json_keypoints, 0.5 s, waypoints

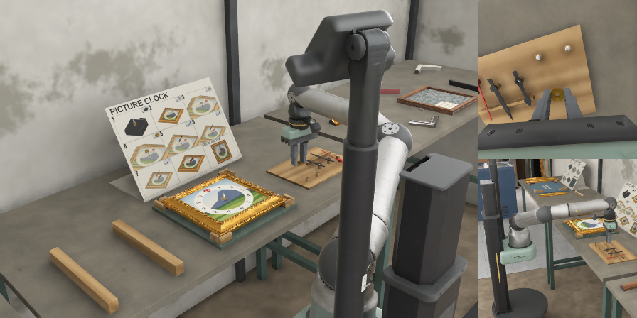R 498 -403 47, 0 0 -100, 21 98 0, 23. Base. Camera -457 782 764, 65 -63 -42, -70 -71 -3
{"arm": {"points": [497.9, -402.4, 166.7, 494.0, -423.7, 46.8, 502.9, -381.8, 46.7]}, "base": [0.0, 0.0, 0.000]}

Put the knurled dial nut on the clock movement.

{"arm": {"points": [503.1, -314.2, 205.9, 509.0, -322.6, 86.0, 497.5, -306.2, 85.9]}, "base": [0.0, 0.2, 0.000]}
